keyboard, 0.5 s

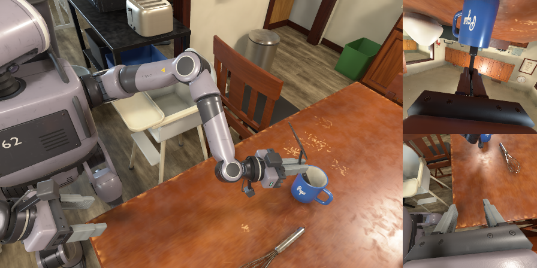R -190 511 235, 59 70 40, 57 -1 -82, 60. L 312 548 413, 98 7 17, -17 0 99, 8. Camera 703, 5 73 68, 100 -7 0

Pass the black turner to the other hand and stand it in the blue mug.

L> f1 z38
